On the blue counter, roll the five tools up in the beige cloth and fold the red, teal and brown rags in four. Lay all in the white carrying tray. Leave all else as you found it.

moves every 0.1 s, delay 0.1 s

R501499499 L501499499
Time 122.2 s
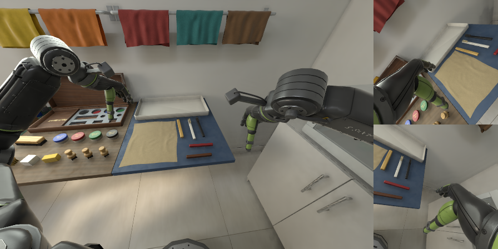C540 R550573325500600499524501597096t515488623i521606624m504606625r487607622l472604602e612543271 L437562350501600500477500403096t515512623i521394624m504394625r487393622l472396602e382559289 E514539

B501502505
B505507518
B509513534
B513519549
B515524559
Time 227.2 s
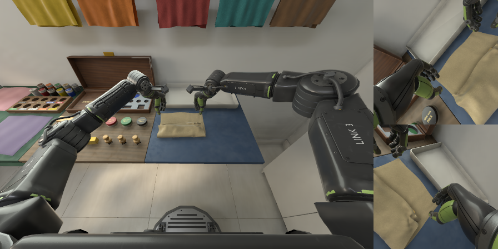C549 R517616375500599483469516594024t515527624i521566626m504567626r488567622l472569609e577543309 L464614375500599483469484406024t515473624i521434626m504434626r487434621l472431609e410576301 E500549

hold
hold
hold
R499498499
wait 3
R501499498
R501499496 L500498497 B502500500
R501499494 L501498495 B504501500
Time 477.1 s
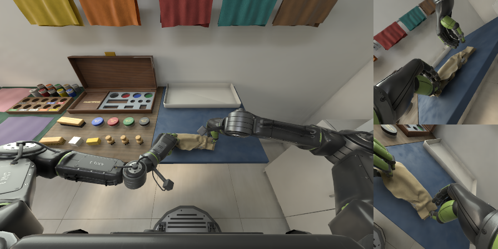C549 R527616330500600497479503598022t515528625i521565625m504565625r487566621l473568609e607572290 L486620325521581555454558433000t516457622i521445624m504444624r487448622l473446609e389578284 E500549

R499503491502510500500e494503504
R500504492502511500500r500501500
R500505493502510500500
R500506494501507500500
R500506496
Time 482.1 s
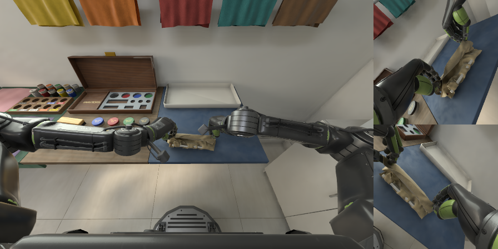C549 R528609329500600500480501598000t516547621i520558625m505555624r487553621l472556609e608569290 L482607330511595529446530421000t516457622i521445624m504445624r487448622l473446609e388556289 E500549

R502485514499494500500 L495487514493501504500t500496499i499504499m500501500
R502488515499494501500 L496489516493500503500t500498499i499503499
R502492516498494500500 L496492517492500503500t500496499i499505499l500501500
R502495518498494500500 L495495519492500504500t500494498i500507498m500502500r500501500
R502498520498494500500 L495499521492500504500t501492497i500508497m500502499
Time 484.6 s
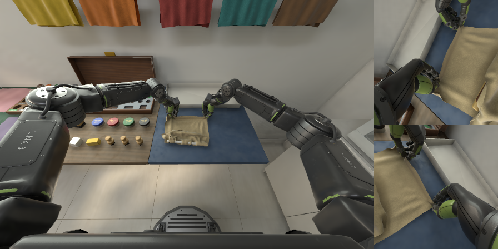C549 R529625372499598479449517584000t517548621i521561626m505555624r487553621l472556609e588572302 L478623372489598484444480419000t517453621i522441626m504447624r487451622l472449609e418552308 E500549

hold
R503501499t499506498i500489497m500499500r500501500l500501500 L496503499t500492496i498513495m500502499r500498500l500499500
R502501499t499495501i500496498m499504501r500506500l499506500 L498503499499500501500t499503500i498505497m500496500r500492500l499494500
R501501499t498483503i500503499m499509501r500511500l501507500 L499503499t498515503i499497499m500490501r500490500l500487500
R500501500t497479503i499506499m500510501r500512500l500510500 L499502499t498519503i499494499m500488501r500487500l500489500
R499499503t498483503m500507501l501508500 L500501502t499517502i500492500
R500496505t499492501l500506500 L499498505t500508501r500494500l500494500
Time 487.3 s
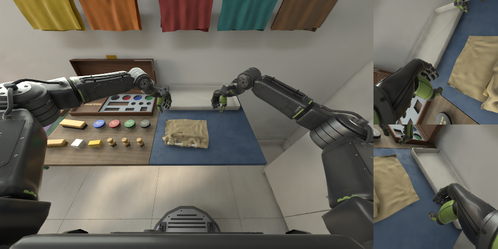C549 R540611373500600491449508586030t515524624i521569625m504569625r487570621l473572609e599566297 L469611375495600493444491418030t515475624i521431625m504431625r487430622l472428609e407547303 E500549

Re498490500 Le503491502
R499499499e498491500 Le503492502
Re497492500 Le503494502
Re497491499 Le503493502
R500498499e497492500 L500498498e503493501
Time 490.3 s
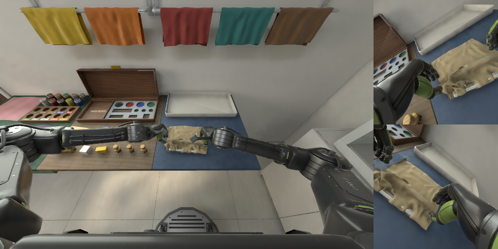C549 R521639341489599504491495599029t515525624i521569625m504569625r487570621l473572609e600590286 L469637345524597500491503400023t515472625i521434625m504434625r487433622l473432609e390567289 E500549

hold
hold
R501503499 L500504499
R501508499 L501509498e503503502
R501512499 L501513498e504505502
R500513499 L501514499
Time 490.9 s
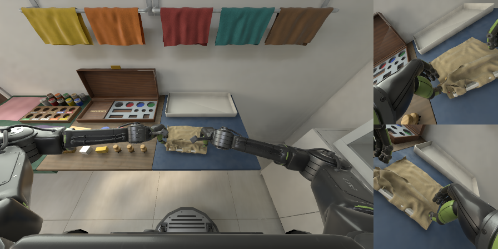C549 R521641341490599504491495599029t515525624i521569625m504569625r487570621l473572609e600591285 L469639345524597500491502400023t515472625i521434625m504434625r487433622l473432609e390568289 E500549

R500511499 L501512499
R500508498 L500509499500499500500
hold
R501500499
L501499499
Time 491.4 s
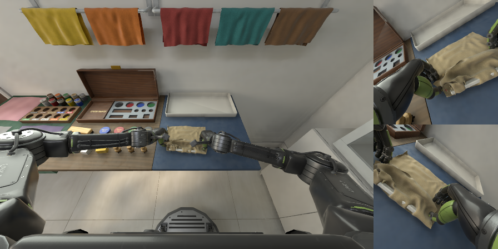C549 R521647340490599504490495599029t515525624i521569625m504569625r487570621l473572609e599593284 L470645345524597500492502400023t515472625i521434625m504434625r487433622l473432609e391572289 E500549

Rt500505500i500496500m500495500r500495500l500495500 Lt500495500i500504500m500505500r500505500l500505500
hold
Rt500505500m500495500r500495500 Li500504500m500504500r500505500
Rt500504500i500496500m500496500r500496500l500496500 Lt500496499i500501500r500506500l500505500
Lt501490497i500504499m500503499l500505500
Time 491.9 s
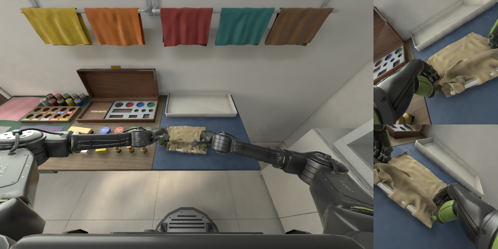C549 R521647340490599504491495599020t515530624i521565625m504564625r487565621l473567609e599593284 L470645345524597500492502400014t515468625i521438625m504439625r487438622l473437609e391572289 E500549

Rt500501500i500501500m500499500r500496500l500495500 Lt502485495i500507498m500504498r500504500
Rt501507498i500498499m500498499r500495500l500495500 Lt501489496
Rt501513496i500495499m500496499 Lt500496498i500503499l500501500
Rt501513496i500493499m500496499 Lt500500501i500501500m500500501r500501500
Rr500499500 Lt500502501i499500500m500499501
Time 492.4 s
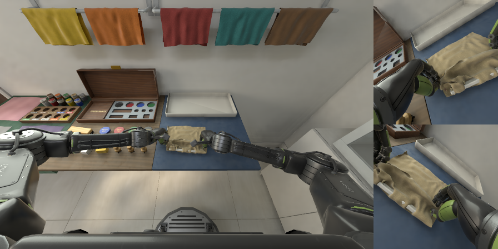C549 R521647340490599504491495599008t516538623i521561624m504560625r487558622l473560610e599593284 L470645345524597500492502400000t516456621i521443624m504443624r487444622l473442609e391572289 E500549

Rt501506498i500496499m500497499r500498500l500498500 Lt500497499i499502499m500501500l500501500
Rt501506498i500496499 Lt501492497i500506498m500503499r500502500l500502500
Ri500495498m500497499r500498500l500498500
Rt501507498 Lt501492497r500501500
Rr500499500l500499500
Ri499494498r500499500l500499500 Lt501492497
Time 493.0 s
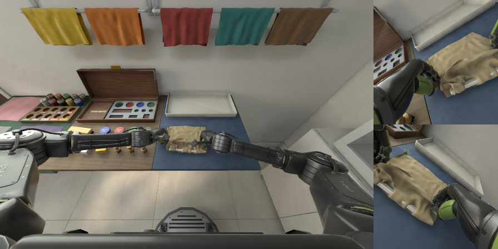C549 R521647340490599504491495599000t516545621i521559624m504555623r487555622l472557609e599593284 L470645345524597500492502400000t516456621i521443624m504445624r487446622l473444609e391572289 E500549

Rm500498500r500499500
Rt500507497i500493498l500499500
Rr500499500 Li499506498m500502500r500501500
Ri500492498l500499500
Rr500499500 Lt501492497l500501500
Rm500498499 Li499507498
R500496499t501508497r500499500l500499500 L500495498
R500492498e502494504 L500489497t501491497
R501488497 L500484495i500507498m500502499r500501500
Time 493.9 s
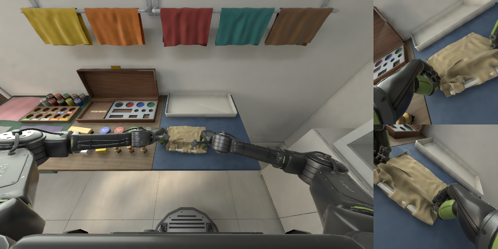C549 R521647340490599504490495599000t516545621i521558625m504554624r487553622l472555609e599593284 L470645345524597500492502400000t515456622i520443624m504446624r487447622l472445609e391571289 E500549

R501486496 L499481493l500501500
R501485494i499492497m501498499 L500479490t502491496i500508497
R501484490 L500479487e494488497
R501485486 L500480484
R502487484 L501482481
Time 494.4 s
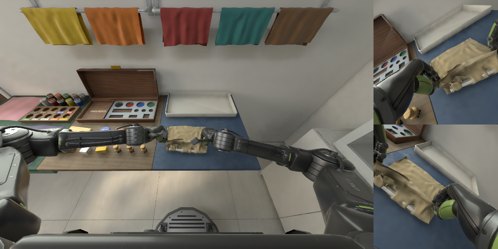C549 R522639338489599504491495599000t516545622i521559625m504554624r487553622l472555609e602590285 L470635341524597501492503400000t515455622i521444624m504446624r487448622l472446609e388566287 E500549

R502491482 L500487478
R501495480 L500491477
R501497480 L500495477
R502498482 L501496480
R501499487 L501498486
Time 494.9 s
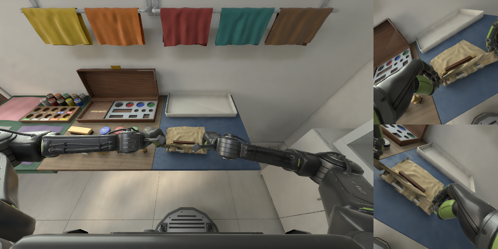C549 R522635328490599504491495599000t516545622i521559625m505554624r487553622l472555609e604590282 L469629330524597501492503400000t515455622i521444624m504446624r487448622l472446609e384565283 E500549

R500499493 L500499494
hold
hold
hold
hold
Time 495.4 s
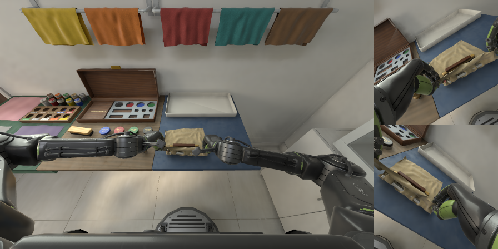C549 R523635325490599504491495599000t516545622i521559625m505554624r487553622l472555609e605590281 L470629326524597500492502400000t515455622i521444624m504446624r487448622l472446609e383565282 E500549

hold
L501498499
hold
L501499499
hold
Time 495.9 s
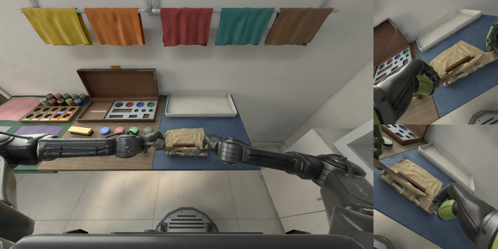C549 R522635325490599504491495599000t516545622i521559625m505554624r487553622l472555609e605590281 L470629326524597500492502400000t515455622i521444624m504446624r487448622l472446609e383565282 E500549

hold
hold
R501502494 L500502491e499500499
R501504488 L500506483e498502497
R501506484 L501508479
R501507483 L501510478
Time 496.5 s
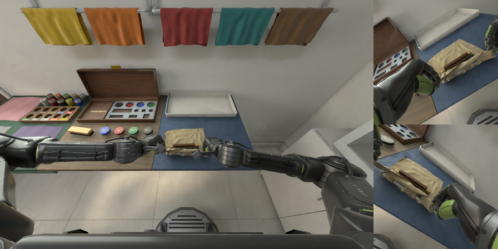C549 R523637322490599504490495599000t516545622i521559625m505554624r487553622l472555609e605591280 L470631322524597500492502400000t515455622i521444624m504446624r487448622l472446609e383566282 E500549

R501508484 L500512479
R501509486 L500513481
R501510488e502503496 L499514484
R501510489 L499514486
R501509491 L500513488
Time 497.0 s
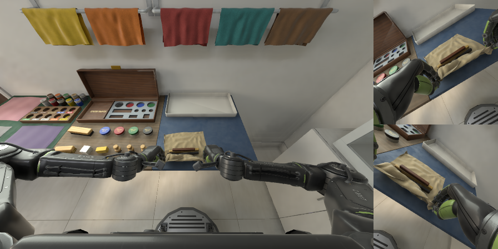C549 R523642315490599504490495599000t516545622i521559625m505554624r487553622l472555609e607594277 L470638312524597500492502400000t515455622i521444624m504446624r487448622l472446609e382572279 E500549

R501509492 L500512489
R501508495 L499510492
R501506496 L499508494
L500505496
hold
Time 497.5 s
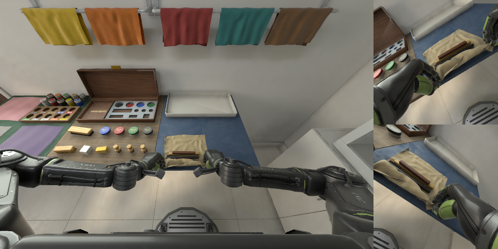C549 R523646312490599504490495599000t516545622i521559625m505554624r487553622l472555609e607595274 L469644308524597500492502400000t515455622i521444624m504446624r487448622l472446609e382576277 E500549

hold
hold
hold
hold
R500499496
R500498492
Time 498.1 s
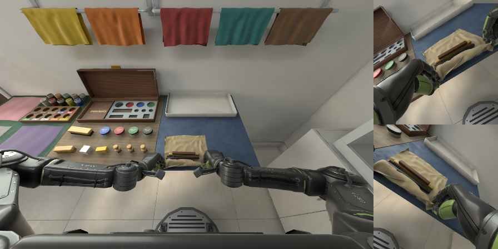C549 R523646312490599504490495599000t516545622i521559625m505554624r487553622l472555609e607596274 L469644308524597500492502400000t515455622i521444624m504446624r487448622l472446609e382577277 E500549

R501498490
R501499489
R501500489
R501501490
R501501491
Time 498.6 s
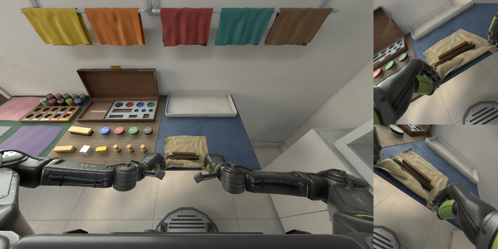C549 R524646307490599504490495599000t516545622i521559625m505554624r487553622l472555609e608597272 L469644308524597500492502400000t515455622i521444624m504446624r487448622l472446609e382577277 E500549

R501501493
R501501496
R500500498
hold
hold
hold
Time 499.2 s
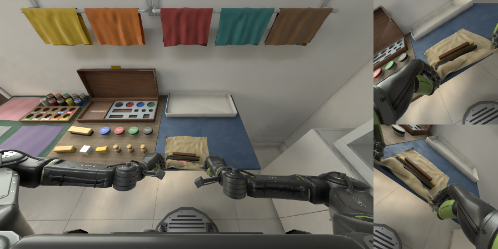C549 R524647304490599504490495599000t516545622i521559625m505554624r487553622l472555609e608597271 L469644308524597500492502400000t515455622i521444624m504446624r487448622l472446609e382577277 E500549

Lt501493497i499506498r500499500l500499500
Lt501502500i500500499m500497500r500494500l500495500
Lt500512502i500494501m500492501r500489500l500492500
Lt500515503i500492501m500490502r500489500
Lt500513502i500493501m500493501l500493500
Lt500506501l500494500
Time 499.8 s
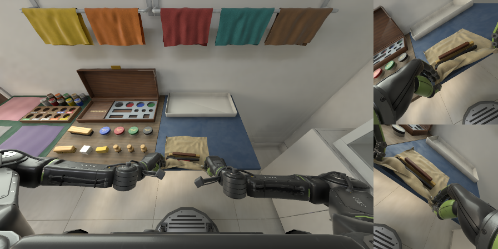C549 R524647304490599504490495599000t516545622i521559625m505554624r487553622l472555609e608597271 L469644308524597500492502400015t515467624i521437625m504437625r487437622l472438609e382577277 E500549

Li500499500
hold
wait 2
L498498499
L494496499e494492497
L491493500
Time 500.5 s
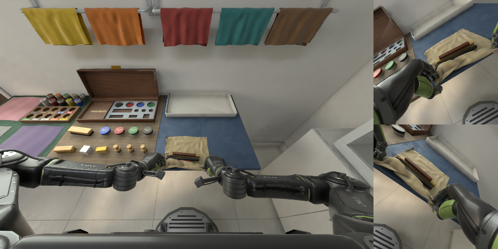C549 R524647304490599504490495599000t516545622i521559625m505554624r487553622l472555609e608597271 L469644308524597500492502400021t515471625i521436625m504436625r487435622l472433609e382576276 E500549

L491491501
L493488502500501500500t500496499i500501500r500503500l500504500
L498484503500502501500t500491498i500504499m500502499l500503500
L503480505501503502500t500497500i500501500m500501500
L507476509501505503500t500493498i500503499m500502499
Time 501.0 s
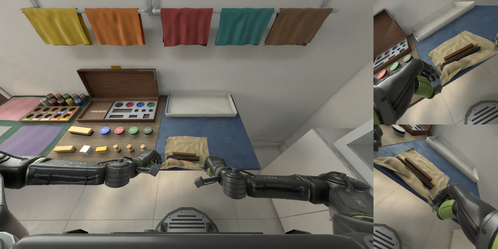C549 R524647304490599504490495599000t516545622i521559625m505554624r487553622l472555609e608597271 L465639309524597500491502400016t515467624i521437625m504436625r487437622l472436609e379571274 E500549

L509477511501506503500t500503501i500501501m500502501
L510481512502507504500t500498499i500502500m500501500
L512488514502507505500t500501502i500502501m500503501r500503500l500503500e512489520
L517494518501507505500t500499500i500501500m500501500
L523498522501508505500t501492498i500505498m500502499
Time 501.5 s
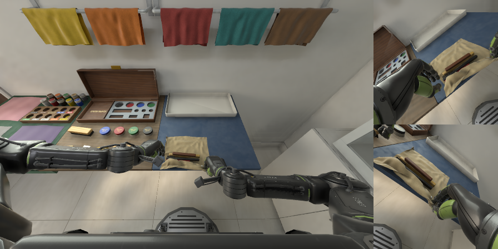C549 R524647304490599504490495599000t516545622i521559625m505554624r487553622l472555609e608597271 L470629316517599500479504402010t515464624i521440625m504439625r487439622l472437609e382565282 E500549

L529499526502510506500t500498499i500502499m500501499
L533499529502510507500t500494498i500504499m500502499
L534499529502510507500t500491497i500506499m500503499e539491532
L534498528502509506500t501488496i500507498m500504499
L531498526502509504500t499508502i500496501m500498501
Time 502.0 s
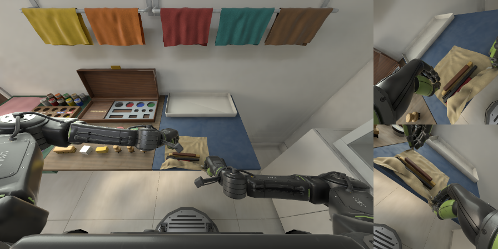C549 R524647304490599504490495599000t516545622i521559625m505554624r487553622l472555609e608597270 L485629330505600500462502408000t516457622i521445624m504442624r487441622l472439609e399562298 E500549

L527501524501508502500t500510503i500496501m500498502
L525505522501507500500
L523511520501507499500
L520517518501507499500
L517520515501505500500e521510506
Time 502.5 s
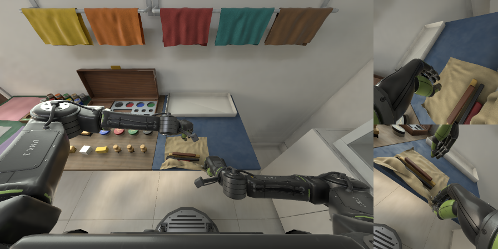C549 R524647304490599504490495599000t516545622i521559625m505554624r487553622l472555609e608597270 L500631344501600501448502414008t515465624i521442625m504441626r487441622l472439609e415562307 E500549

L512520511501504500500e517510504
L507517506e509510501
L502515501e506510500
L500511499
L499510499
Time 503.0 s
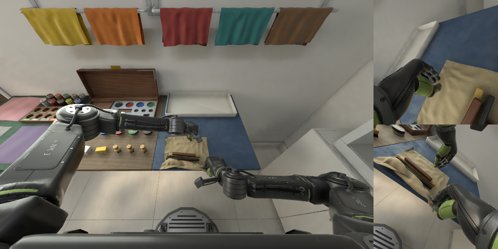C549 R524647304489599504490495599000t516545622i521559625m505554624r487553622l472555609e608597270 L506642349501600502443502418009t515465624i521442625m504441626r487441622l472439609e422567308 E500549

L499509499
L499507499
L499504499
hold
hold
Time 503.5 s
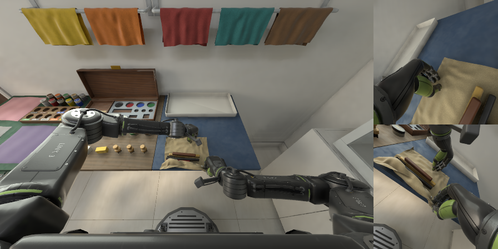C549 R524647304490599504490495599000t516545622i521559625m505554624r487553622l472555609e608597270 L506646350501600502443503418009t515465624i521442625m504441626r487441622l472439609e423570308 E500549

L500501501
L500501504
L499501506t499499500
L499501508t499498500
L499501509
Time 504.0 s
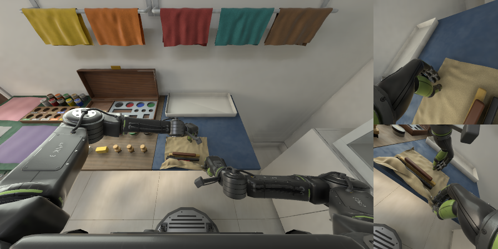C549 R524647304490599504490495599000t516545622i521559625m505554624r487553622l472555609e608597271 L506646352502600502443502418010t516466624i521442625m504441626r487441622l472439609e424570308 E500549

R499499500 L498501509
R499499501 L498501509
L498501509t498498500
R500499501 L498501510
R500499501 L498501510t498497499
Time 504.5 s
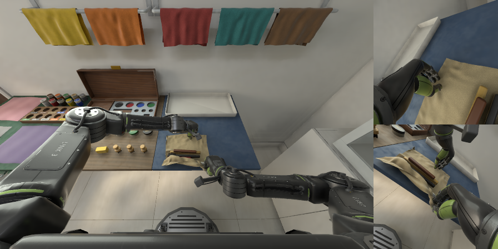C549 R524647305489599504490495599000t516545622i521559625m505554624r487553622l472555609e608597271 L506646357502600502443502418009t516466625i521442625m504441626r487441622l472439609e426569309 E500549

R500499502 L498502508
L498502506t497497499
R499498500
L498501502
L498501501
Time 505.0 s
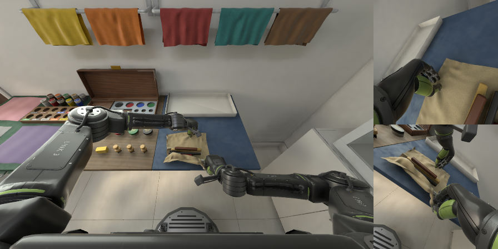C549 R524647306490599504490495599000t516545622i521559625m505554624r487553622l472555609e608597271 L506646360502600502443502418009t516465625i521442625m504441626r487441622l472439609e427569310 E500549

hold
hold
L498501503
R500499500 L497501506
L497501508e503497501
R501499501 L496501510t497498499e505497502
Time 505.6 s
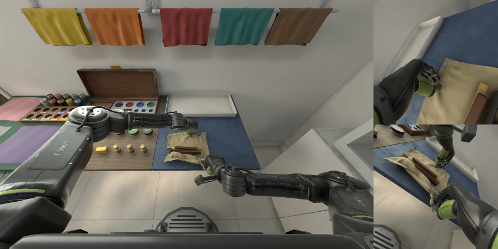C549 R524646306489599504490495599000t516545622i521559625m505554624r487553622l472555609e608597271 L506646361502600502443502418009t515465625i521442625m504441626r487441622l472439609e428569310 E500549

L496501511
R500499500 L497501510
R500499500t500508497 L497501509t497497499
L496502507
hold
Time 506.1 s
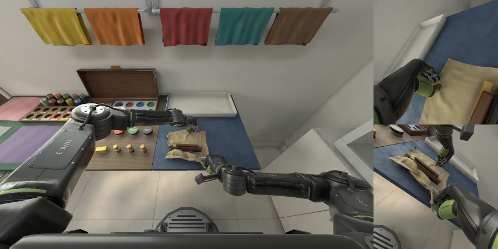C549 R524646307489599504491495599000t517546621i520560625m505554624r487553622l472555609e608596271 L506646366502600502443502418009t515465624i521442625m504441625r487441622l472439609e430568310 E500549

Lt497497499
hold
Lt497496499
Ri500491497 L497500501t497503499i500494500m500494500r500494500l500494500
Rt499502499i500494498m500501500r500503500l500503500 L497493500t497504499
Rt499491502i500500499m499506501r500508500l500506500 L498485499t498505499
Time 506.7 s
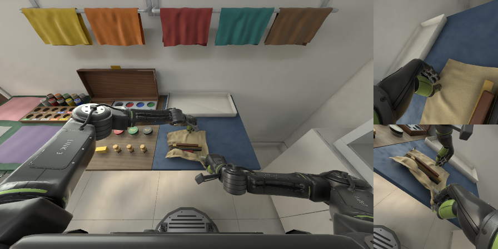C549 R524646307489599504491495599000t517546622i521560625m505554624r487553622l472555609e608596271 L505646367502600502443502418010t514465624i521440625m504440625r487440622l472437609e430568310 E500549

R499499499t498484502i500504500m499509501r500508500l500509500 L500478498t501504501
R500499499t499484503r500508500l500509500 L499477496t502507501i500495500m500495500r500495500l500495500
R504498498t499489501i500505501m500506500r500506500l500507500 L494480492501500499500i500495500e488488499
R508497496m500503500 L487483487502500498500t502504500e479490496
R510497496t500499500 L478485480504500497500t501502500e467495491
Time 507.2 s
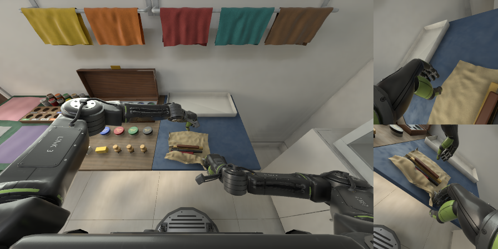C549 R525646306490599504490495599019t515530624i521564625m504564625r487564621l472566610e609596270 L504636365502600503443504418027t514474624i521432625m504432625r487432622l472429609e426562310 E500549

R510496496r500501500 L471487474506499496500e457500485
R506491500500501499500 L468488470506498495500e452503479
R501485504500502499500 L467490468507499495500
R498480508500503498500e494495515 L469493469507499495500
R497478511499504497500 L473496470507499495500
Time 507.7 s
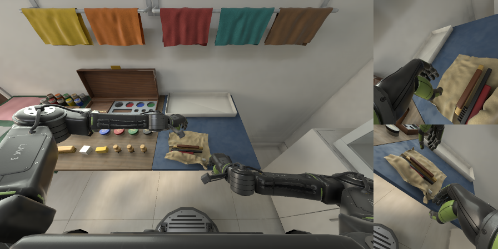C549 R529642306490599504492495600022t515528624i521565625m504565625r487566622l472568610e612593269 L490630352509599514445517418030t515476624i521431625m504431626r487430622l472428609e403563301 E500549

R497480511499505497500 L479499472507498495500
R497485511500505498500t500499500i500501500l500501500 L483501473507498495500
R497492510500504498500 L486503473508498495500
R496498510500504498500 L487504472508498495500e481516472
R495502509500504498500 L488505474508498495500
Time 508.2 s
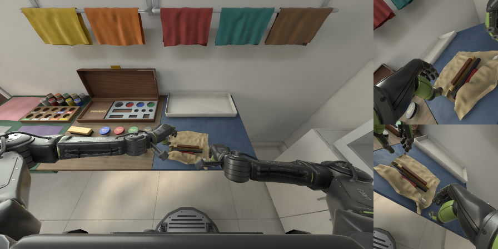C549 R528634312495600504500496600023t515528624i521566625m504565625r487566622l472568609e607592278 L479629338518594529451534420030t515476624i521431625m504431626r487430622l472428609e387572284 E500549

R494503509501504499500 L490506477508498495500
R493503510501504499500 L493507479508499496500
R493503509500504498500 L496506482507499496500
R493504509501504498500 L498508485506500496500
R493504509501504499500 L500510488505500497500
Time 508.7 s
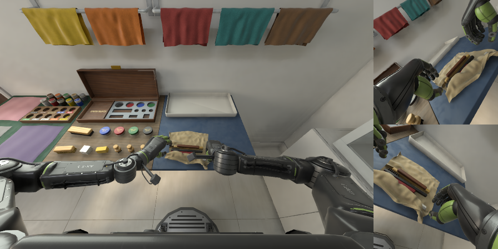C549 R525636318498600504507496600023t515528624i521566625m504565625r487566622l472568609e600595283 L474632327525587543457549424030t515476624i521431625m504431626r487430622l472428609e380581271 E500549

R494504508501503499500 L501512490505500498500
R494503507500502499500 L502513491504500498500
R495503505500502499500 L502512492503500498500
R497502503501502500500 L501509494503500498500
R499501501
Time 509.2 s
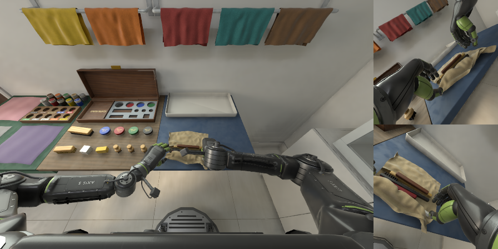C549 R521638323501600505513495599023t515528624i521566625m504565625r487566622l472568609e594598285 L475639322529582550459557429030t515476624i521431625m504431626r487430622l472428609e381587265 E500549

hold
L501499499
hold
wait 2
R501501497500501500500 L501499503
R503503495 L503499507e503499508
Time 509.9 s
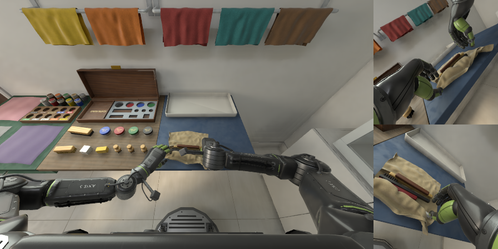C549 R521639323500600506514494599023t515528624i521566625m504565625r487566622l472568609e593598286 L475640321529581551460559430030t515476624i521431625m504431626r487430622l472428609e381588264 E500549

R504504493500501500500e502500498 L505498509
R504505492500502500500e502500498 L505497509
R503506494 L504498508
R502507495 L503499506
R501506497 L502500502
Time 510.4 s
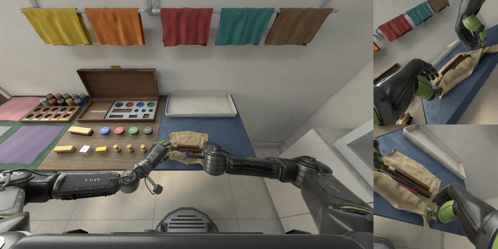C549 R523642320501600506516494599023t515528624i521566625m504565625r487566622l472568609e594599284 L477640326529581551460559430030t515476624i521431625m504431626r487430622l472428609e383588268 E500549

R501507498 L501502500
R500507499 L500505499
R500507499 L500507499
R499506499 L500507499
R499504499 L501504499
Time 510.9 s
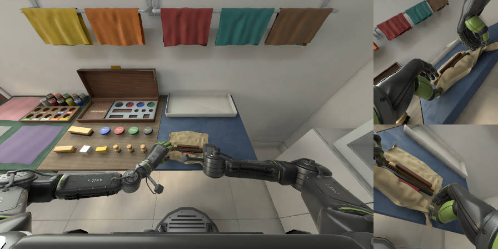C549 R523646320501600506516494599023t515528624i521566625m504565625r487566622l472568609e594600282 L477643327529581551460559430030t515476624i521431625m504431626r487430622l472428609e384590268 E500549

R499501499 L501502499
R498500499
R497500500
R497500500
R498499500
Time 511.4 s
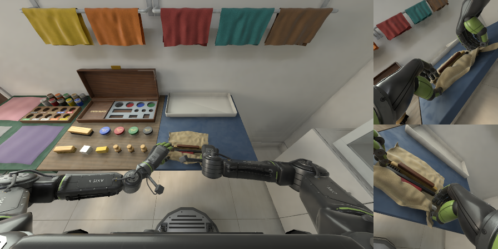C549 R521647320501600506516494599023t515528624i521566625m504565625r487566622l472568609e593601283 L477643327529581551460559430029t515475624i521431625m504431626r487430622l472428609e384591268 E500549

hold
Lt500502501
hold
Rt500505500i500496500m500496500r500496500l500496500 Lt500503501
R501499499t501508498i500496499m500499500r500495500l500494500
Rt501515496i500493498m500497499r500495500 L500501500
R502498499t502519493i500490497m501495498r500496500l501496500 Lt500504500
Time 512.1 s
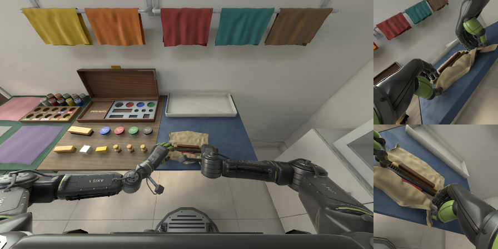C549 R521647320501600506516494599017t515532624i521563625m504563625r487563622l472565610e593601283 L477643327529581551460559430029t515474625i521431625m504431626r487430622l472428609e384590268 E500549

Rt501511497i500494499m501496499 L500501499
Rt500502500i500498500m500499500
Rt500498501r500499500l500499500
Rm500499500r500499500l500498500 Lt499505501
Ri500499500r500498500
